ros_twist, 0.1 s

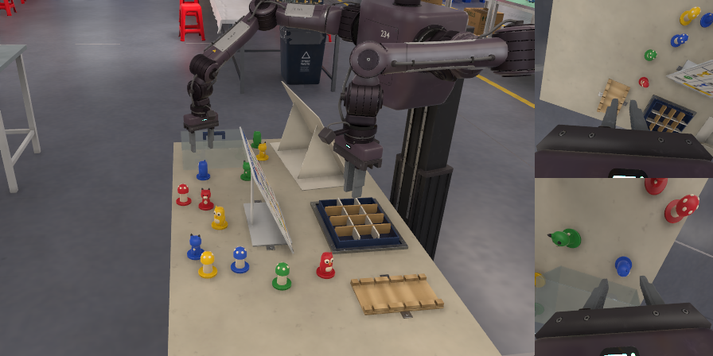R 552 -371 122, 0 0 -100, 98 18 0, 56. L 437 382 313, 0 0 -100, 5 -100 0, 20. Base. Camera 1019 1199 840, -37 -81 -46, -91 40 3

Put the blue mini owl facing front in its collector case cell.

right_twist: {linear: {x: 0.002, y: -0.001, z: -0.009}, angular: {x: 0.00, y: 0.00, z: 0.00}}
right_gripper: {position: 0.056}
left_twist: {linear: {x: 0.000, y: 0.000, z: 0.000}, angular: {x: 0.00, y: 0.00, z: 0.00}}
left_gripper: {position: 0.020}
cmd_vel: {linear: {x: 0.000, y: 0.000}, angular: {z: 0.00}}
